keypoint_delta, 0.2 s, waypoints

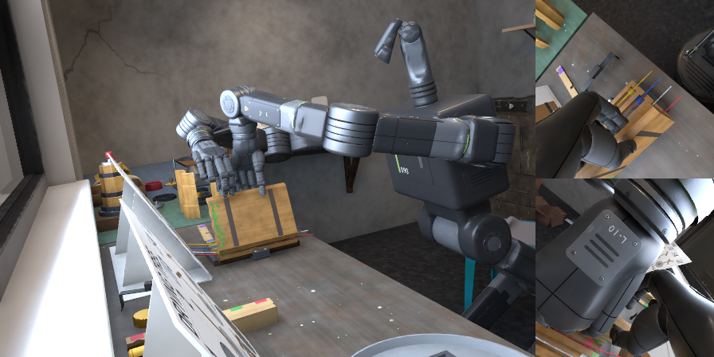R -126 226 1099, 11 95 -29, 35 -31 -88, 34, tips 15 23 124, 23 71 125, 6 72 125, -10 40 66, -22 40 60. L -44 244 1132, 13 87 -48, 15 -49 -86, 3, tips 16 -35 124, 20 -54 124, 4 -52 123, -12 -52 122, -27 -52 108. Base. Camera 390, -2 18 98, 99 12 0

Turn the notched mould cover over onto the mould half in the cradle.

R502509497499502503502499495t500499500i500501500m500501500r500500500l501500500 L500502500499502504501498496t495460477i499520490m500501501r501509496l501503499 B500500500
